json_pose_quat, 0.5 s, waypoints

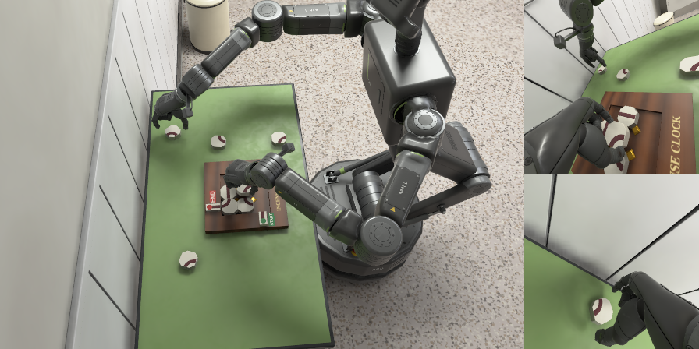R 718 -78 843, 0 0 -100, 98 -21 0, 50, tips 14 2 124, 15 91 125, 6 44 74, -10 40 66, -22 39 59. L 521 186 860, 0 0 -100, -65 76 0, 30, tips 14 -15 124, 15 -75 125, 7 -45 63, -10 -43 56, -22 -42 51. Camera 589 907 2027, -9 -54 -84, -99 16 1
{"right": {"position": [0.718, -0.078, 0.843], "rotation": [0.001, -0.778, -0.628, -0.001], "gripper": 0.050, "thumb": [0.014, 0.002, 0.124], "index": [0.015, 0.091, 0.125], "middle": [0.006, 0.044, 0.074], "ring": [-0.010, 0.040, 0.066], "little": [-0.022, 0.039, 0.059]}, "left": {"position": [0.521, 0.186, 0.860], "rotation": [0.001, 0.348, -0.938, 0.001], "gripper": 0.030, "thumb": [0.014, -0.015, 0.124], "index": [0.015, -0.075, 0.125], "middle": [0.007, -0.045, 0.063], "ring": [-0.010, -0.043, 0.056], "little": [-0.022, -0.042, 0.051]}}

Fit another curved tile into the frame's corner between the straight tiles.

{"right": {"position": [0.719, -0.078, 0.835], "gripper": 0.040, "thumb": [0.015, 0.009, 0.124], "index": [0.015, 0.082, 0.125], "little": [-0.021, 0.039, 0.059]}, "left": {"position": [0.523, 0.186, 0.852], "gripper": 0.014, "thumb": [0.016, -0.028, 0.123], "index": [0.016, -0.063, 0.123], "ring": [-0.010, -0.044, 0.055]}}
